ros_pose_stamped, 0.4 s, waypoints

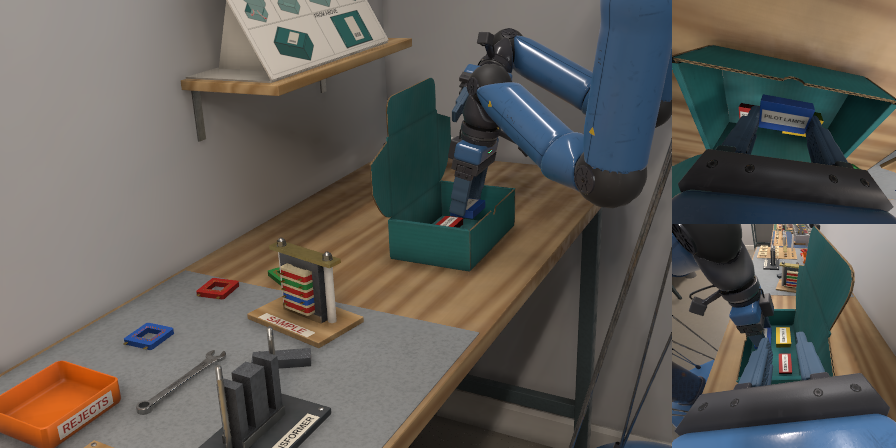R 462 -110 215, 4 89 -45, 98 6 20, 34. L 416 10 84, 21 0 -98, -2 100 0, 63. Base. Camera -143 1323 595, 51 -78 -36, -85 -52 -7
right_pose: {position: {x: 0.4618, y: -0.1099, z: 0.2147}, orientation: {x: -0.542, y: -0.656, z: -0.418, w: 0.318}}
right_gripper: {position: 0.0344}
left_pose: {position: {x: 0.4159, y: 0.0103, z: 0.0844}, orientation: {x: -0.010, y: 0.994, z: -0.001, w: 0.106}}
left_gripper: {position: 0.0634}
base: {forward: 0.0000, left: 0.0000, turn_left: 0.000}

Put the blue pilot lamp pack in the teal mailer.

right_pose: {position: {x: 0.5169, y: -0.1197, z: 0.2774}, orientation: {x: -0.582, y: -0.517, z: -0.471, w: 0.415}}
left_pose: {position: {x: 0.4157, y: 0.0100, z: 0.0843}, orientation: {x: -0.010, y: 0.994, z: -0.001, w: 0.106}}
left_gripper: {position: 0.0596}
base: {forward: 0.0000, left: -0.0001, turn_left: 0.000}
